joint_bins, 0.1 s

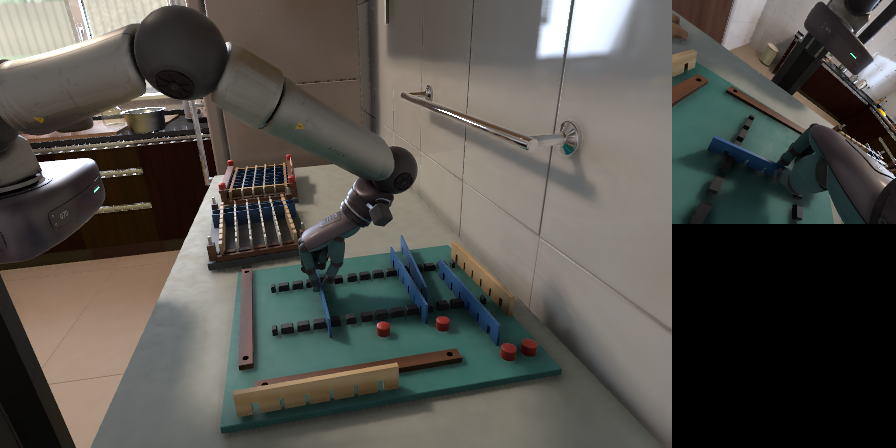R joints 20 80 41 59 -32 95 -156, 523 -12 46, -9 0 -100, -99 13 9, 0, tips 15 40 125, 17 54 126, 7 44 66, -10 40 60, -21 40 55. Torso joints 740. Base. Camera 490 -651 437, 10 91 -40, 99 -13 -6

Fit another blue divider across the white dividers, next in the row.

129 123 129 131 130 130 129 0 128 128 128 128 128 128 128 128 128 128 128 128 128 128 128 128 128 128 128
